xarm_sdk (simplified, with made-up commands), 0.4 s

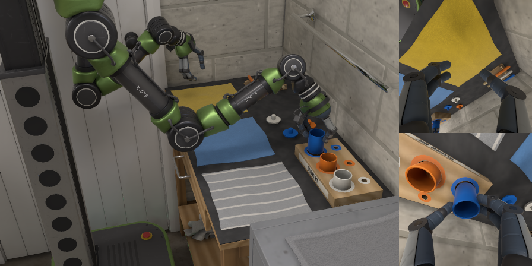R 680 -255 895, 19 12 -97, -54 84 0, 40, tips 0 -29 145, 12 28 146, -12 29 146. L 428 252 919, 34 0 -94, 72 64 26, 54, tips 0 36 146, 12 -35 146, -12 -35 146. Base. Camera 112 -1330 1649, 17 83 -53, 97 -22 -5
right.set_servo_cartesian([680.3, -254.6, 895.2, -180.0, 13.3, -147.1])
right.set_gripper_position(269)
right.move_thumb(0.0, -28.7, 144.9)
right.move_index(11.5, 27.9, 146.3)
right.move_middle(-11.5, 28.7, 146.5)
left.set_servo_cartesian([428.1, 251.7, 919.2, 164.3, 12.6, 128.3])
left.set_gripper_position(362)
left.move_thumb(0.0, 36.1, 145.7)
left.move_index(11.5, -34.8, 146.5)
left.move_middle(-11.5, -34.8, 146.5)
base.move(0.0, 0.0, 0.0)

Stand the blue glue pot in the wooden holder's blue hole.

right.set_servo_cartesian([680.7, -254.6, 888.9, -179.7, 13.1, -147.1])
right.set_gripper_position(169)
right.move_thumb(0.0, -17.5, 142.3)
right.move_index(11.5, 18.1, 144.3)
right.move_middle(-11.5, 17.9, 143.7)
left.set_servo_cartesian([428.0, 251.8, 919.3, 164.4, 12.6, 128.3])
left.move_thumb(0.0, 36.5, 144.9)
left.move_index(11.5, -35.2, 146.3)
left.move_middle(-11.5, -35.2, 146.3)
